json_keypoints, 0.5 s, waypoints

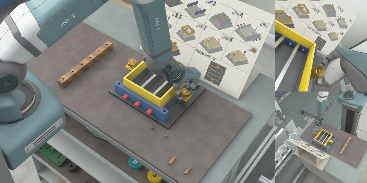R 549 -177 79, 0 -1 -100, 93 -36 1, 16, tips 11 25 125, 15 68 126, 7 44 71. Base. Camera -243 -624 1079, 52 42 -74, 63 -78 0
{"arm": {"points": [548.2, -176.1, 199.4, 531.8, -170.6, 79.3, 565.5, -183.6, 79.5], "thumb": [10.8, 24.9, 124.6], "index": [14.9, 68.0, 125.7], "middle": [6.9, 44.3, 70.5]}, "base": [0.0, 0.0, 0.000]}

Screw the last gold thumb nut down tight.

{"arm": {"points": [547.0, -177.5, 200.5, 534.7, -173.4, 80.4, 560.5, -183.5, 80.6], "thumb": [-3.5, 31.4, 124.8], "index": [33.8, 61.2, 125.7], "middle": [6.9, 44.3, 70.6]}, "base": [0.0, -0.3, 0.000]}
